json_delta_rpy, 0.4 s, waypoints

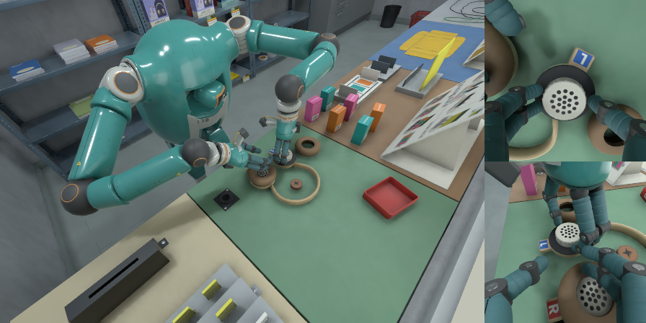R 436 -24 72, 18 81 -56, 98 -20 3, 39, tips 0 -29 146, 12 28 146, -12 27 147. L 461 56 42, 0 -1 -100, -40 92 -1, 54, tips 0 36 145, 12 -35 146, -12 -35 146. Base. Camera 775 -363 578, -54 41 -74, 68 73 -10

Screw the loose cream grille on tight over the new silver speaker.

{"right": {"position": {"x": 0.2, "y": 0.1, "z": -16.8}, "rotation": {"roll": -0.9, "pitch": 2.5, "yaw": 0.0}, "grip": 0.37, "thumb": {"thumb_x": 0.0, "thumb_y": 0.1, "thumb_z": -0.1}, "index": {"index_x": 0.0, "index_y": -0.3, "index_z": 0.3}, "middle": {"middle_x": 0.0, "middle_y": 14.2, "middle_z": 2.9}}, "left": {"position": {"x": 0.5, "y": -0.2, "z": 1.0}, "rotation": {"roll": 0.0, "pitch": 0.0, "yaw": 17.6}, "grip": 0.45, "thumb": {"thumb_x": 0.0, "thumb_y": 0.6, "thumb_z": 0.0}, "index": {"index_x": 0.0, "index_y": -0.7, "index_z": 0.0}, "middle": {"middle_x": 0.0, "middle_y": -1.8, "middle_z": 0.0}}}
